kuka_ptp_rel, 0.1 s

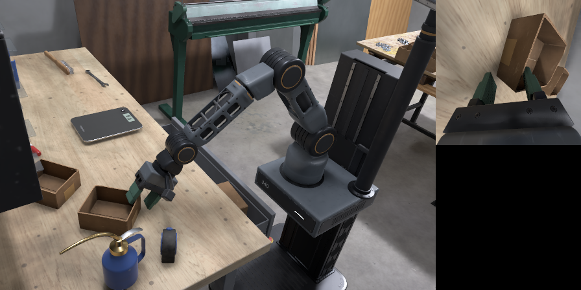R joints 8 31 100 2 12 -92, 641 -77 41, 61 -7 -79, 78 -11 61, 52. Torso joints 467. Camera 945 608 763, -51 -64 -57, -82 57 10

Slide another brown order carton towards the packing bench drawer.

PTP_REL {A1 0.01, A2 -0.96, A3 0.86, A4 -1.22, A5 0.16, A6 1.33}
GRIP(52.1)
